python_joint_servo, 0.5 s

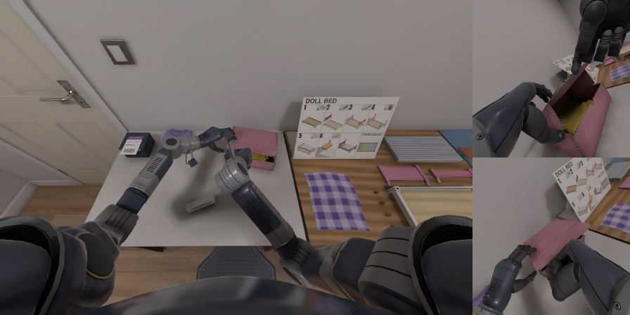R joints -45 13 -1 105 -38 -86 123, 474 19 970, 59 50 -64, 46 -85 -25, 0, tips 21 44 80, 17 48 125, 6 43 74, -10 40 66, -22 39 60. L joints 41 36 -66 64 114 -47 -84, 568 39 908, 24 -62 -74, -42 63 -66, 70, tips 15 -4 125, 24 -89 126, 6 -90 125, -10 -40 66, -21 -39 59. Torso joints 638. Base. Head 0 56. Camera 104 1 1487, 56 0 -83, 0 -100 0
right.servo_j([-0.788, 0.227, -0.026, 1.833, -0.662, -1.505, 2.143])
right.gripper.move(0.000)
right.move_thumb(0.021, 0.044, 0.080)
right.move_index(0.017, 0.048, 0.125)
right.move_middle(0.006, 0.043, 0.074)
right.move_ring(-0.010, 0.040, 0.066)
right.move_little(-0.022, 0.039, 0.060)
left.servo_j([0.713, 0.628, -1.150, 1.122, 1.996, -0.826, -1.465])
left.gripper.move(0.070)
left.move_thumb(0.015, -0.004, 0.125)
left.move_index(0.024, -0.089, 0.126)
left.move_middle(0.006, -0.090, 0.125)
left.move_ring(-0.010, -0.040, 0.066)
left.move_little(-0.021, -0.039, 0.059)
torso.move(0.638)
base.move(0.000, 0.000, 0.000)
head.move(0.000, 0.978)

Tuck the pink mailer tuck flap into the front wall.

right.servo_j([-0.794, 0.277, -0.019, 1.853, -0.691, -1.621, 2.152])
right.move_thumb(0.021, 0.044, 0.081)
left.gripper.move(0.069)
left.move_thumb(0.015, -0.005, 0.124)
left.move_index(0.023, -0.087, 0.126)
left.move_middle(0.006, -0.089, 0.125)
left.move_little(-0.022, -0.039, 0.059)
